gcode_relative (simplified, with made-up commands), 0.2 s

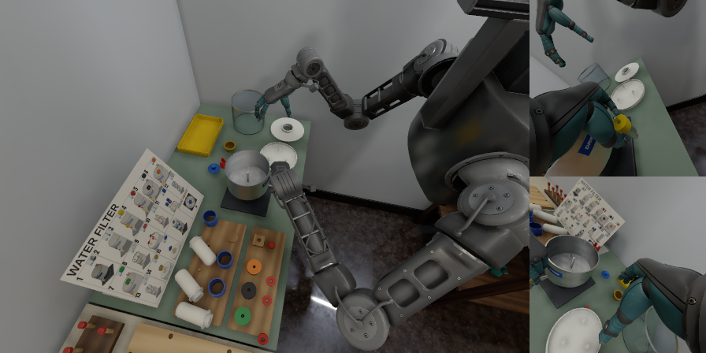R 508 -172 1033, 0 0 -100, 94 35 0, 96, tips 15 -12 123, 21 106 124, 4 106 125, -13 107 122. L 440 21 899, 3 -12 -99, -24 96 -12, 26, tips 15 -18 125, 15 -75 125, 6 -43 71, -10 -40 63. Base. Camera 434 517 1638, 8 -56 -82, -98 -19 3

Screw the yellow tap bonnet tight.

T2 G91 G1 X-0.3 Y0.0 Z-0.3 A-0.1 B-0.1 C18.9 S25.4
